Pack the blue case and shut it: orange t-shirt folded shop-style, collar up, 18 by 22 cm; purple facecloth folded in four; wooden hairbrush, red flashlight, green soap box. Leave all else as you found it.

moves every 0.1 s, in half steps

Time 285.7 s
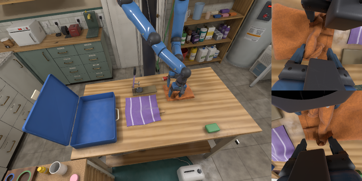C549 R562701404485599498598516508076e526612463 L564701429489592463401486495076e585653529

B500495500
B500495500
B500494500
B500494500
B500495500
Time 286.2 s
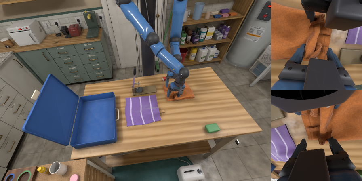C549 R559701404484599498598516508076e523612463 L562701428489592463401486495076e582653529

B500495499
B499495499
B499495500
B500495500
B500495500
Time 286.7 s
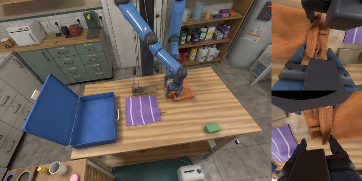C549 R556701404484599498598516508076e520612463 L559701428489592463401486496076e579653528

B500496500
B500496500
B500496500
B500496500
B500497500
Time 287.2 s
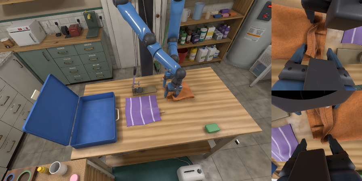C549 R554701403484599498598516508076e518612462 L556701428489592463401486496076e577653528

B500497500
B500498500
B500498500
B500498500
hold
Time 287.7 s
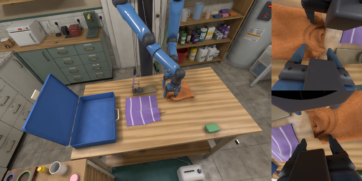C549 R553701403484599498598516508076e517612462 L555701428489592463401486496076e575653528

B500499500
hold
hold
hold
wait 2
R502490499501500497497 L501488502503500498497
